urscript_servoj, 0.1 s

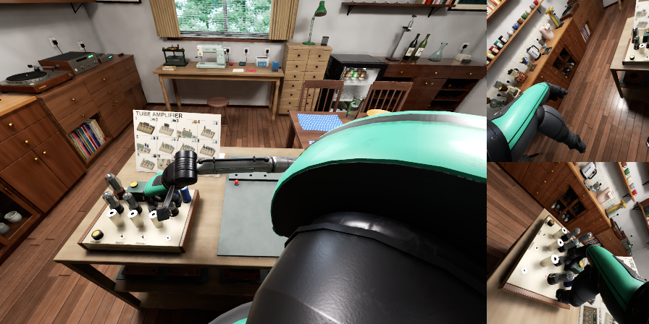R joints 28 55 -45 120 33 -62 21, 459 -182 188, 13 -16 -98, 86 50 4, 54, tips 14 12 124, 23 81 125, 6 81 125, -10 40 66, -21 39 60. L joints 10 62 46 127 78 -116 17, 311 413 494, 0 0 -100, -100 0 0, 96, tips 15 12 123, 21 -106 124, 4 -106 125, -13 -107 122, -28 -104 102. Torso joints 374. Base. Head -50 40. Camera 64 -65 660, 47 -58 -66, -77 -64 2
servoj([0.4928, 0.9665, -0.7770, 2.0957, 0.5828, -1.0814, 0.3587]) # right
rq_move(112) # right
set_thumb([0.014, 0.012, 0.124]) # right
set_index([0.023, 0.081, 0.125]) # right
set_middle([0.006, 0.081, 0.125]) # right
set_ring([-0.010, 0.040, 0.066]) # right
set_little([-0.021, 0.039, 0.060]) # right
servoj([0.1663, 1.0774, 0.8091, 2.2237, 1.3588, -2.0176, 0.2965]) # left
rq_move(0) # left
set_thumb([0.015, 0.012, 0.123]) # left
set_index([0.021, -0.106, 0.124]) # left
set_middle([0.004, -0.106, 0.125]) # left
set_ring([-0.013, -0.107, 0.122]) # left
set_little([-0.028, -0.104, 0.102]) # left
set_torso([0.374])
set_base([0.000, 0.000, 0.0000])
set_head([-0.8759, 0.7062])

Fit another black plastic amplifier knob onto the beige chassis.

servoj([0.3692, 1.1921, -0.7145, 2.1881, 0.6567, -0.9341, 0.3577]) # right
rq_move(111) # right
set_thumb([0.015, 0.012, 0.124]) # right
set_ring([-0.010, 0.040, 0.065]) # right
servoj([0.1659, 1.0774, 0.8090, 2.2240, 1.3577, -2.0174, 0.2957]) # left
set_base([0.000, 0.000, -0.0003])
